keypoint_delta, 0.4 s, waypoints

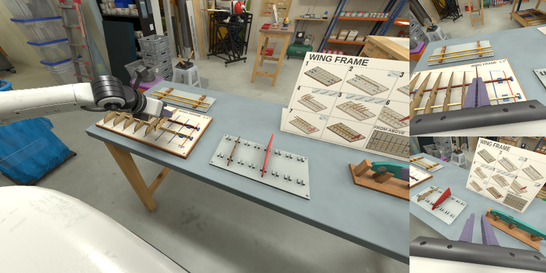R 408 252 163, 2 67 74, 100 0 -3, 20. L -144 345 501, 30 68 67, 91 0 -41, 3. Base. Head 28 43. Camera 403, 0 68 73, 100 0 0

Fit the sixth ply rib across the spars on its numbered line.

R500500500 L500515499495500502503500498 B500500500 E500500
